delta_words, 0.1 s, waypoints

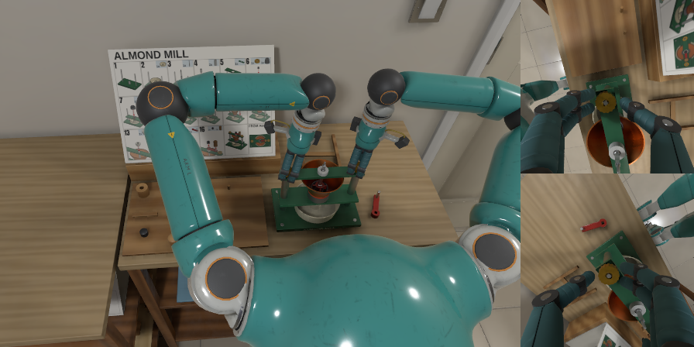R 261 711 624, 0 100 0, -46 0 -89, 35, tips 0 -26 145, 12 26 147, -12 25 147. L 82 711 608, -18 98 -1, 16 4 99, 34, tips 0 26 146, 12 -25 146, -12 -26 147. Base. Camera 890, 2 77 64, 100 -2 0

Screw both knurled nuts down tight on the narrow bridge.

R left 1 ccw 39t500500500i500500500m500500500 L left 2 ccw 39 open 1t500500500i500499500m500499500 B500500500
